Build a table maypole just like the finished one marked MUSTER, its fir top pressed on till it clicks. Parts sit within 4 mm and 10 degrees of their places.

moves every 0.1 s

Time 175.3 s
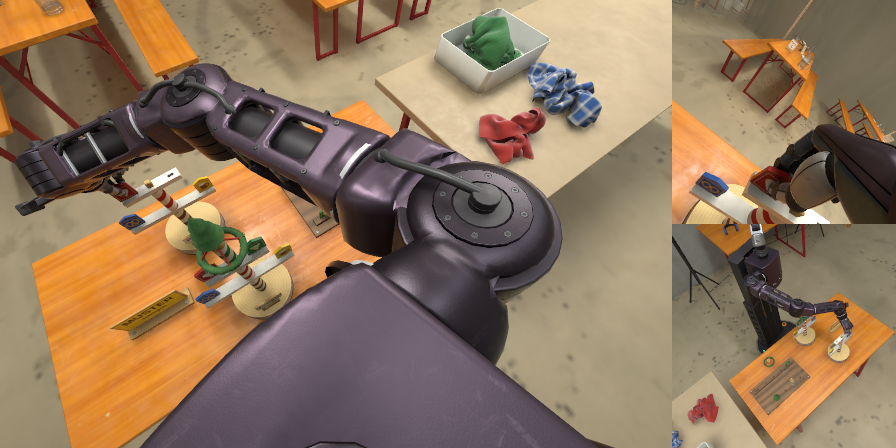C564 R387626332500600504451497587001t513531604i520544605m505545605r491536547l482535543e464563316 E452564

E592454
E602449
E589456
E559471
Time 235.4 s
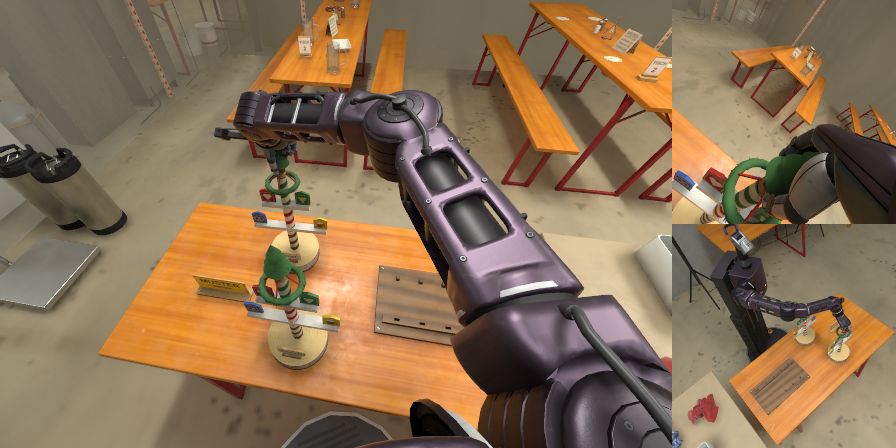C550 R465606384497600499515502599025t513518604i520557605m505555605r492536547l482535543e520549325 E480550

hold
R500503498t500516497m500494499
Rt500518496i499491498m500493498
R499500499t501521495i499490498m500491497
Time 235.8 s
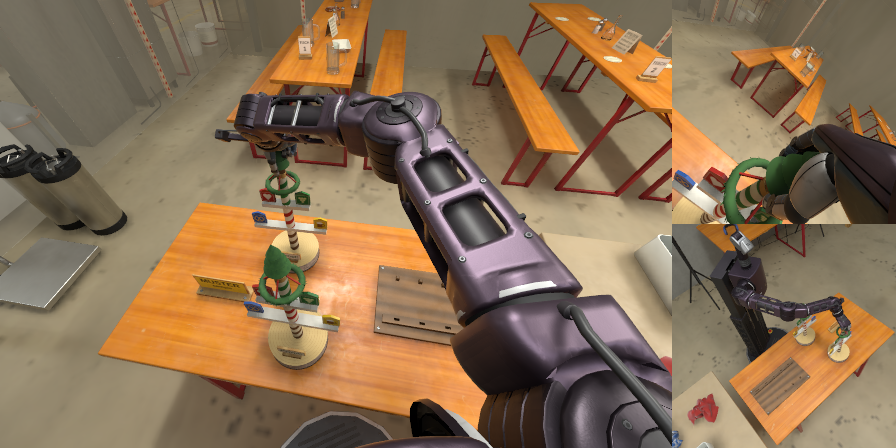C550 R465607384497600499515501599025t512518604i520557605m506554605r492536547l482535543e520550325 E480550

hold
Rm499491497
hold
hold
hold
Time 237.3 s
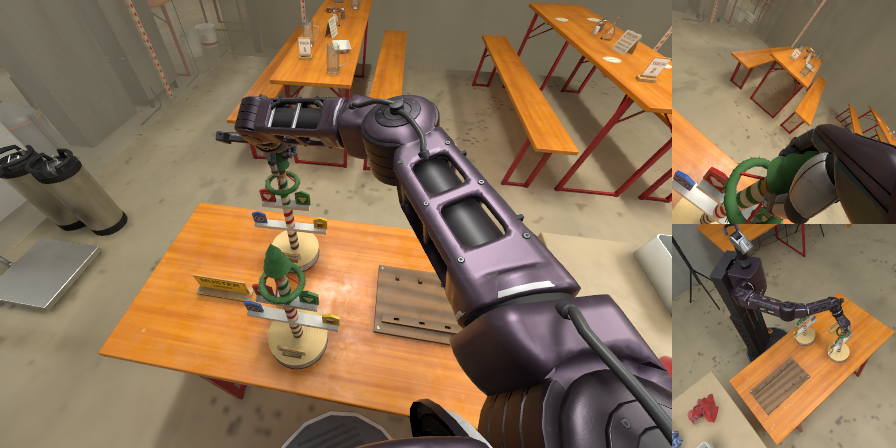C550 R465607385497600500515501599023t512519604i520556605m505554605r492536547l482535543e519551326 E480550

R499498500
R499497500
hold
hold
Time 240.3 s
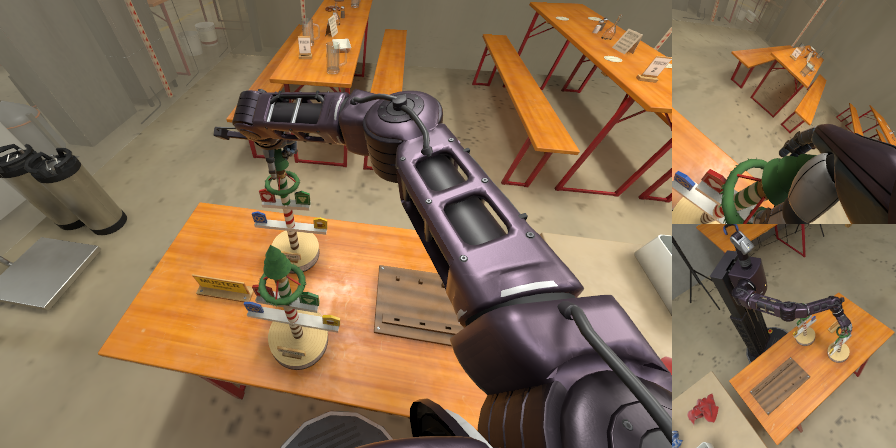C550 R465605384497600499515502599060t513503604i520576605m505576605r492534557l482533550e520549325 E480550

R500466499
R501455498r500500499e501469497
R507452497e506460495
R517455495e517460495
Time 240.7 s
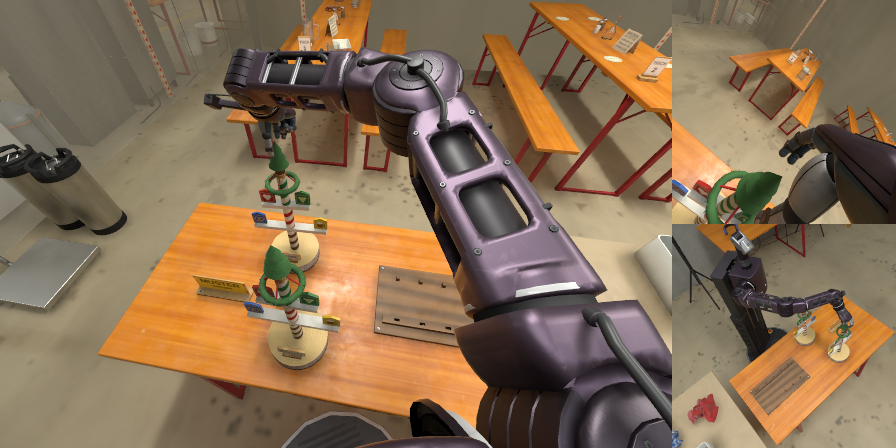C550 R467588384497600499515501599060t513503604i520576605m505576605r492534556l482533550e522539324 E480550

R534471492e535471498
R547486491e547476497
R555497490e553482496
R552502490
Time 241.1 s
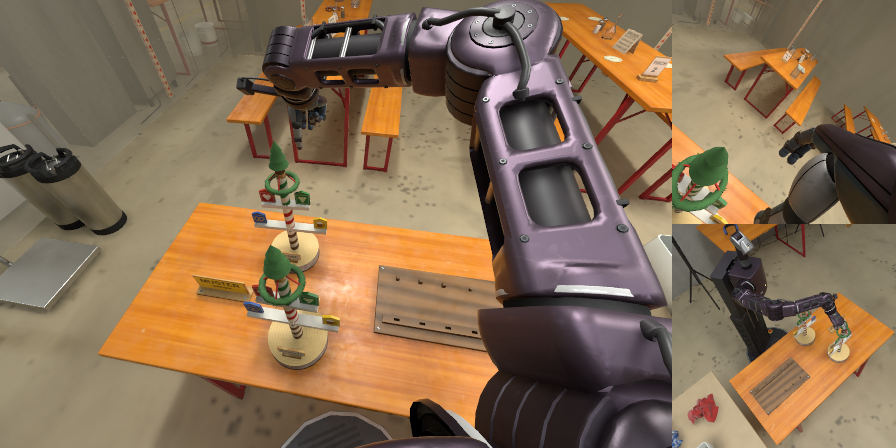C550 R485583381497600499515501599060t513503604i520576605m505576605r492534556l482533550e538528322 E480550

R540508491
R526511494
R512509496
R504504498
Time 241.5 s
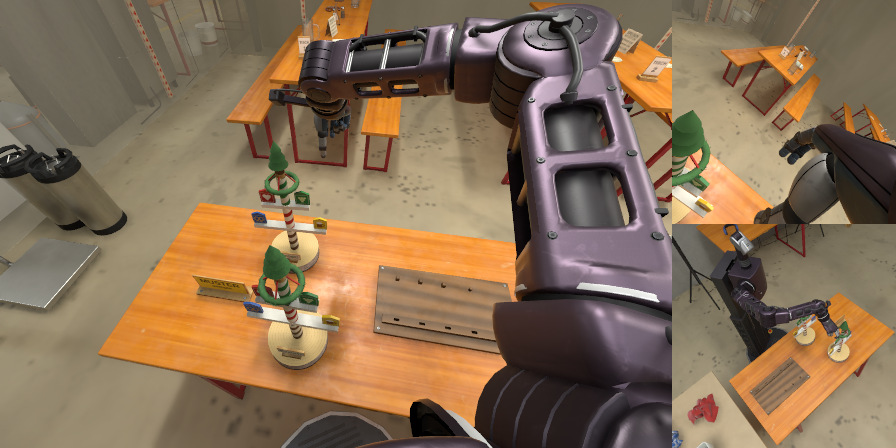C550 R494587379497600499515502599060t513503604i520576605m505576605r492534556l482533550e549529321 E480550

hold
hold
hold
R493514500501500504500t500512500i500488500m500488500
R487531502502499509500
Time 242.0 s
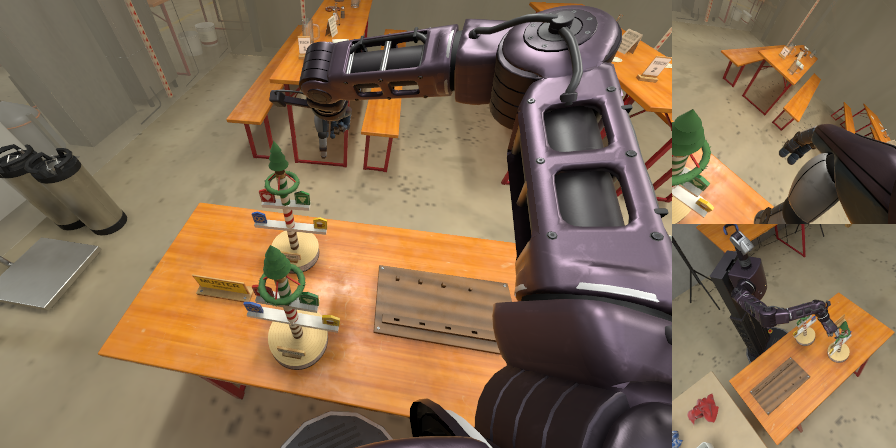C550 R494588379496600499515502599056t513505605i520573605m505574605r492534556l482533550e550530322 E480550

R482545504502498512500t500511500i500488500m500488500e499527507
R480552505503498515500t500510500i500490500m500489500e499532507
R480555505503498516500t500508500i500495500m500495500e497536507
R481554504503498516500t500503500i500495500m500495500e496539506
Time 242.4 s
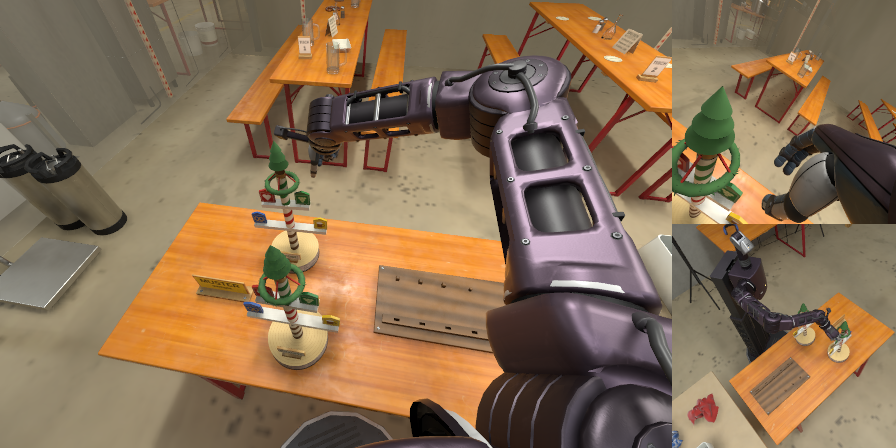C550 R486607381478598502513501599027t513519605i520559605m505559605r492534556l482533550e549542324 E480550

R486546502503498512500t500501500i500499500m500499500
R492535500502498508500t500504499i499496499m500496499r500500499
R497519499t500501500i500499500m500499500
Rt501508498i499495499m500496499l500500499
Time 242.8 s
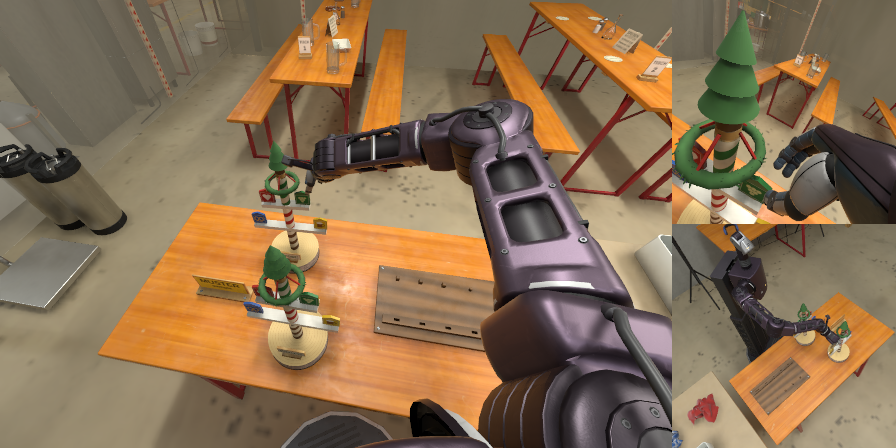C550 R482622382466594503510501599021t513522604i520556605m505556605r492534555l482533550e548553325 E480550

Rt500500501i500501500m500501500l500499500
Rt500499500
Rm500502501
R497505499
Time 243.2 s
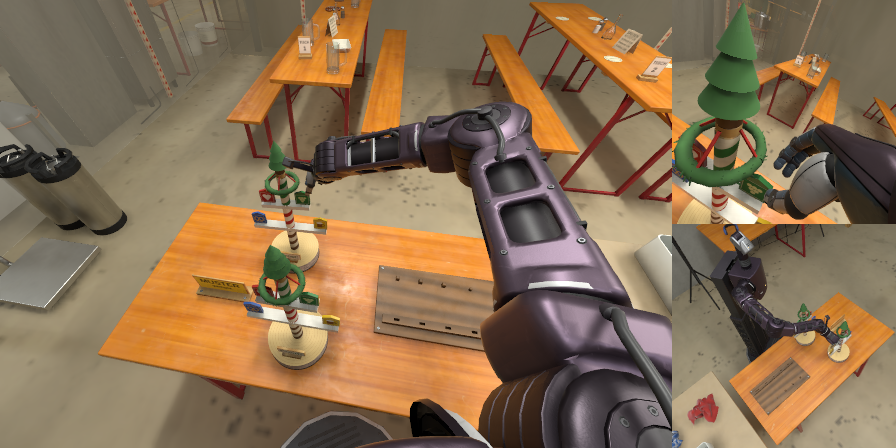C550 R482622382466594503510500599022t513522604i520557605m505557605r492534555l482532550e548553325 E480550

R493515500501500500500
R490521500
R491520500
R494512499
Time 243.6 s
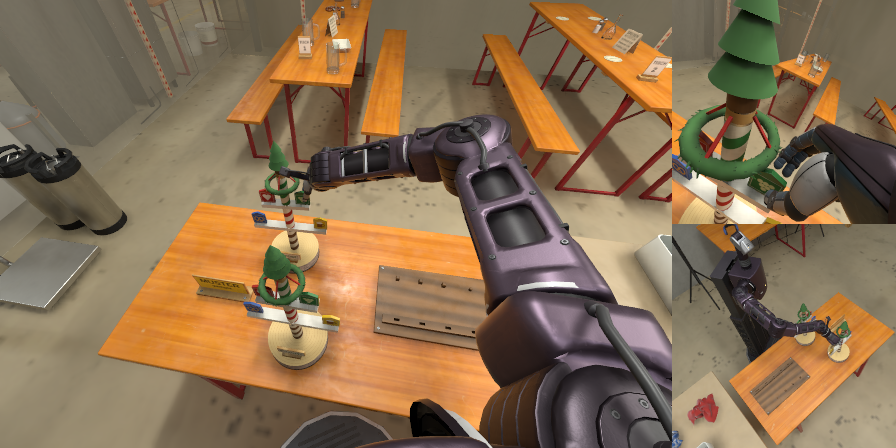C550 R480629383466594504510500599022t513522604i520557605m505557605r492533555l482532550e544558326 E480550

R498505498
hold
hold
Rt500504500i500496500m500495499
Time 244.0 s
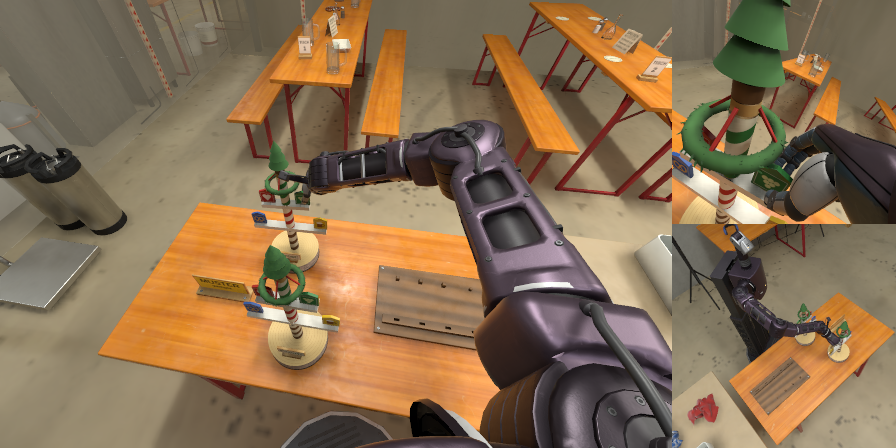C550 R479630383466594504510500599022t513522604i520557605m505557605r492533555l482532550e543559326 E480550

hold
Rt500504500i500496500m500495500
Rt500504500i500496500m500496500
Ri500496500m500496500
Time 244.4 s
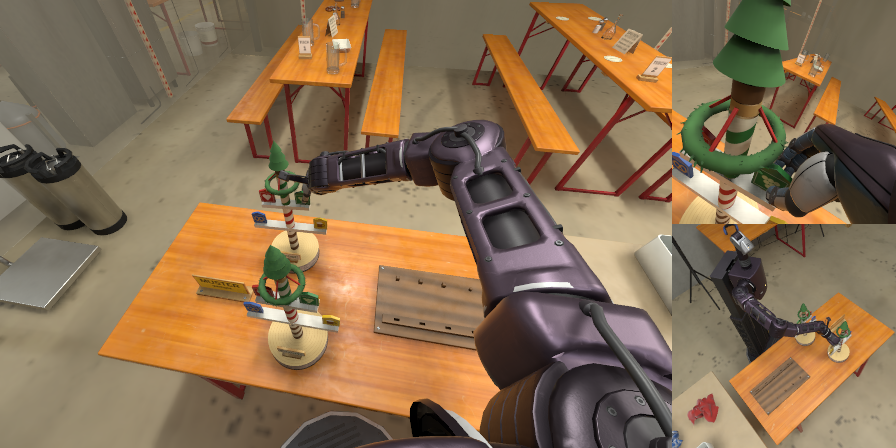C550 R479630383466594504510500599013t513526604i520552605m505551605r492533555l482532550e544559326 E480550

Rt500503500i500496500m500495500
Rt500503500i500496500m500496500
Rt500504500i500496500m500496500
Rt500504500i500495500m500495500
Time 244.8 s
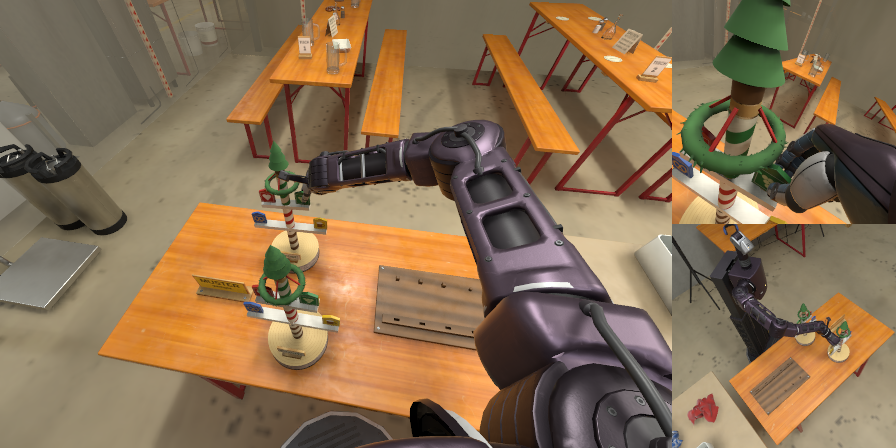C550 R479630383466594504510500599005t513530604i520547605m505546605r492533555l482532550e544559326 E480550

Rt500499500i500495500m501500500
Rt500503499i500499499m500499499
Rt500508497i499498498m500498498r500500499l500501499
Rt501514495i499498498m499495497r500500497l501500498
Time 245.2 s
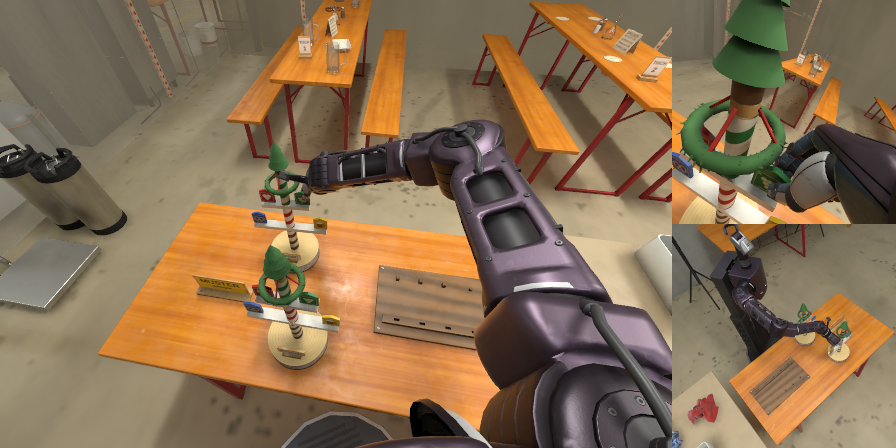C550 R479630383466594504510500599003t513530604i520545605m505546605r492533555l482532550e544559326 E480550

Ri499496499
Rt501511496i499495498m499494497l501500498
Rt501510497r500500498l501500498
Rr500500498
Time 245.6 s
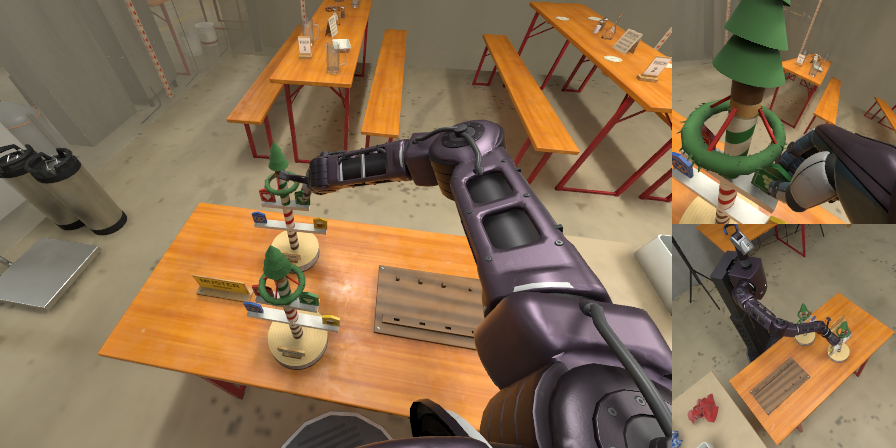C550 R479630383466594504510500599002t513531604i520546605m505545605r492533552l483533547e544559326 E480550

Rr500500498l500500498
hold
Rr500500498l500500498
R499499499500501500500
R499499498500502500500
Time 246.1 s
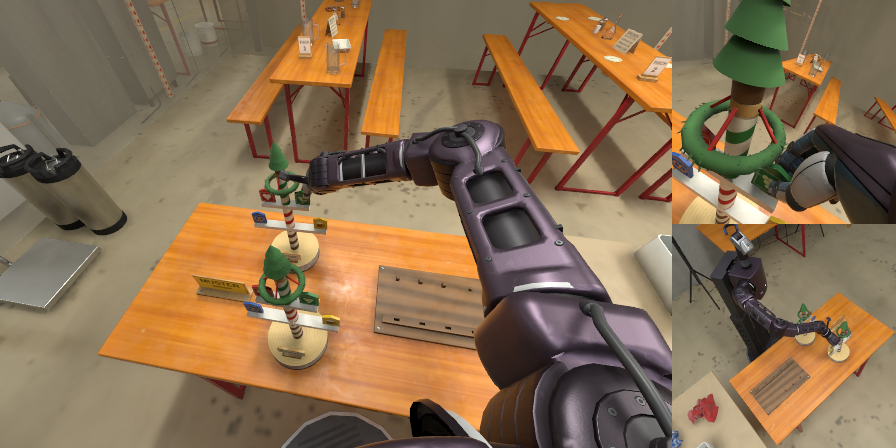C550 R479630383466594504511500599002t513531604i520546605m505545605r492533549l482533545e543559326 E480550

R499499498500503500500
R499499497r500501499l500501499
hold
hold
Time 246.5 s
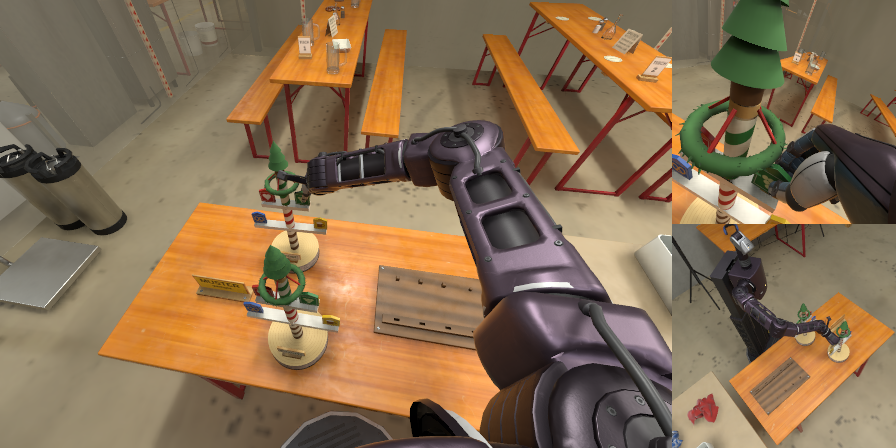C550 R479630382466594505513500599002t513531604i520546605m505545605r492534548l482533544e543559326 E480550

hold
R500500498500502500500m500495498r499501499l500501499
R499500498500503500500
hold
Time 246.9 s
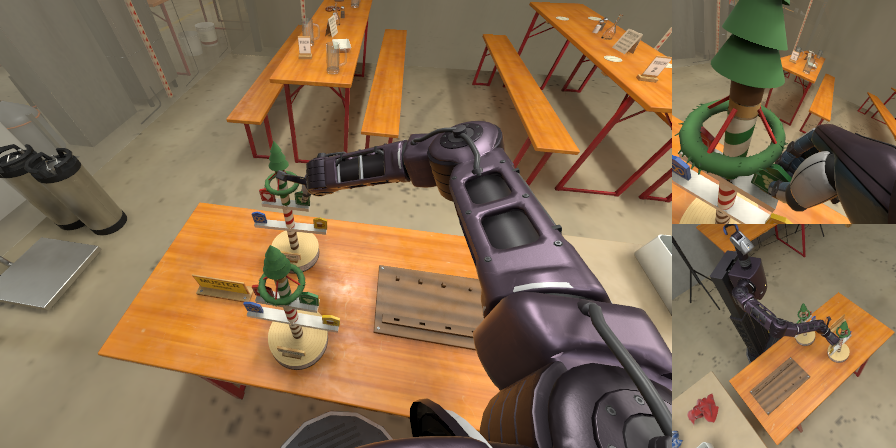C550 R479630382466594505516500599002t513531604i520546605m505545605r491535547l482535543e543559326 E480550

R499499498
Rr500501500
hold
hold
hold
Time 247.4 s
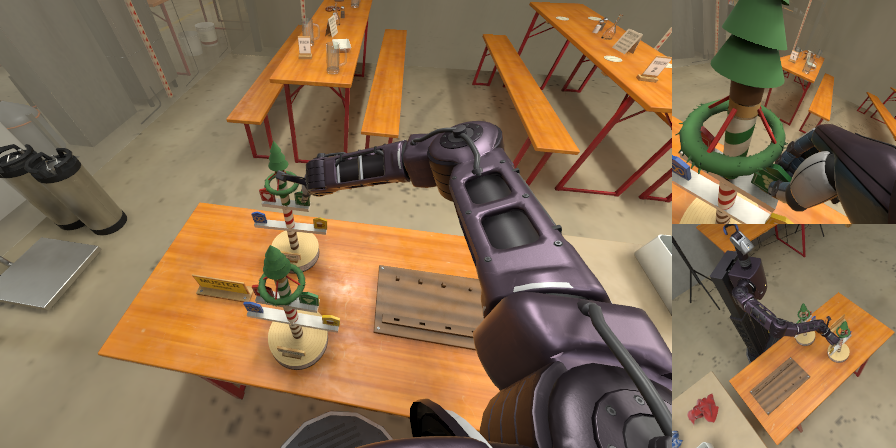C550 R479630382466594506516500599002t513531604i520546605m505545605r491535547l482535543e543559326 E480550

Rt500506498i499497499m500497498
Rt500501500i500499500m500499500
Rt500498500i500502500m500502500
Rt500496500i500504500m500504500
Rt500493500i500508500m500510500r500499501l500500501
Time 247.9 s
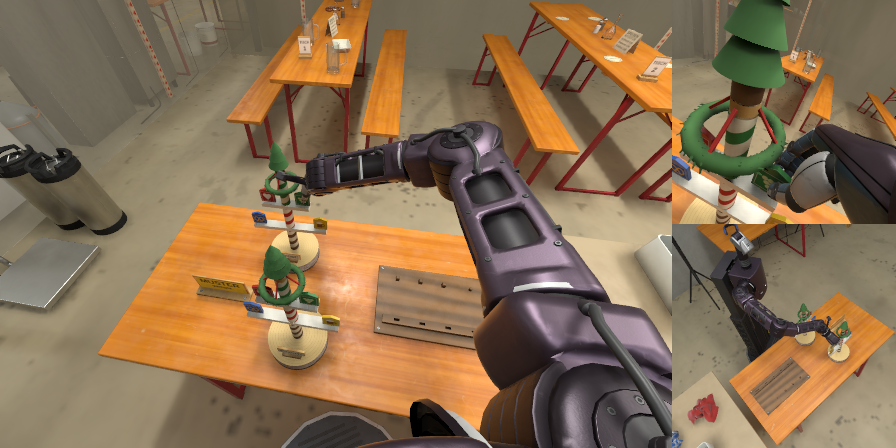C550 R479630382466594506516500599006t513529604i520548605m505547605r491536547l482535543e543559326 E480550

Rt500493500i500508500r500499504l501498502
Rt500496500m500506500r500499503l500499504
Rr500499506l500499503
hold
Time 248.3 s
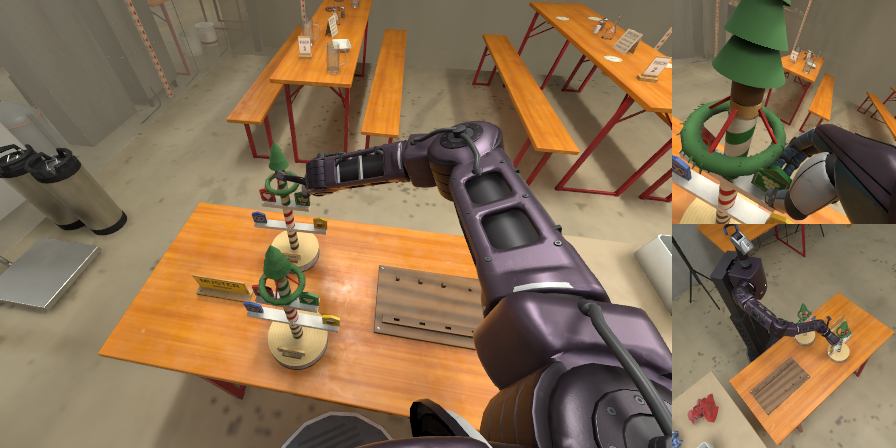C550 R479630382466594506516500599020t513523604i520555605m505556605r492534551l482533546e543559326 E480550

Rl500500503
R501495499r500500502
R504487498e506488500
R510477495t500490500i500510500m500510500l501500501
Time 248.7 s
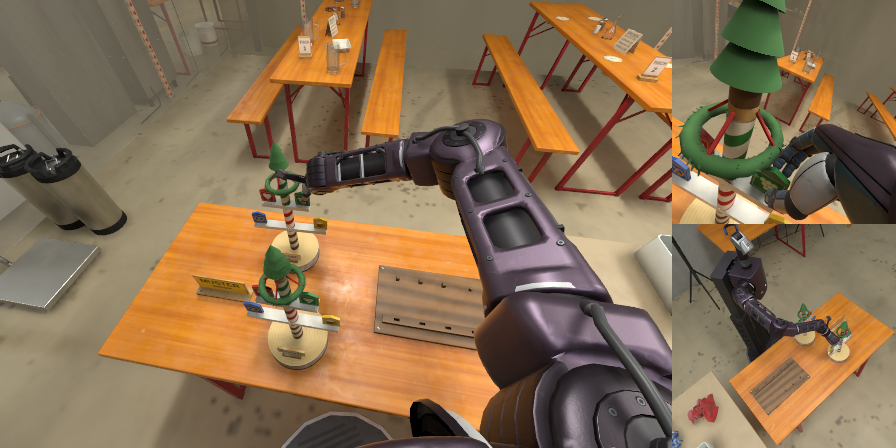C550 R480628382466594506516500599020t513523604i520556605m505556605r492534555l482533549e544558326 E480550

R521469489t500488500i500512500m500512500
R532467483
R541470477l500500501
R541477476e547483484
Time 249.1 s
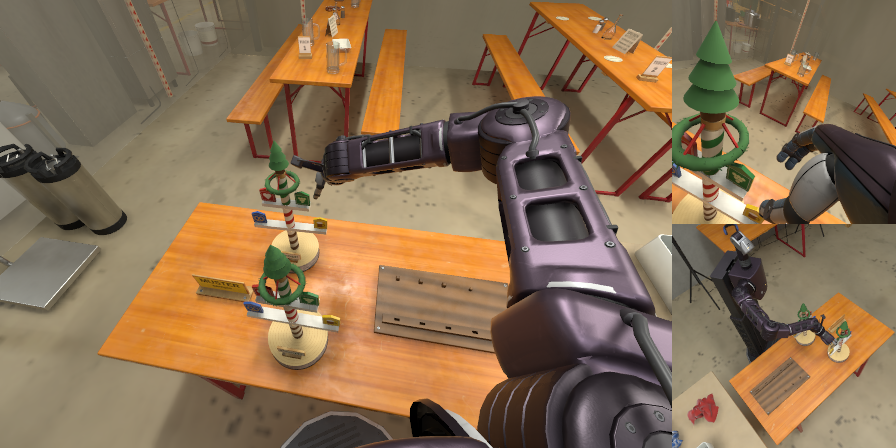C550 R491616377466594506516499599043t513512604i520567605m505568605r492534556l482533549e558550323 E480550

R534483479
R523489485
R511495491
hold
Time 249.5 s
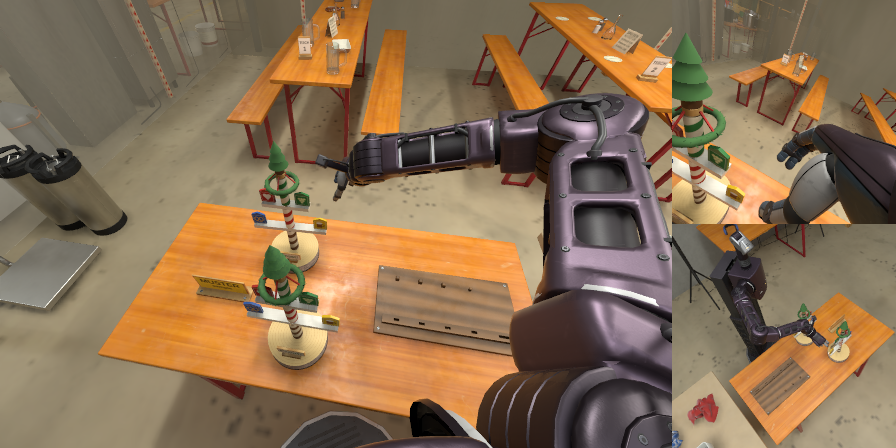C550 R501612371466594506516500599044t513511604i520568605m505568605r492534556l482533550e569547318 E480550

hold
R499499499
hold
hold
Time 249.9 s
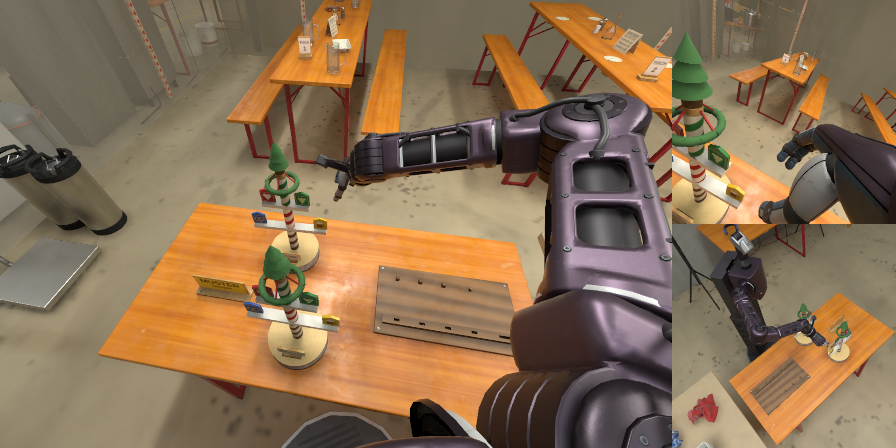C550 R501612370466594506516500599044t513511604i520568605m505568605r492534556l482533550e570547318 E480550

hold
hold
hold
hold
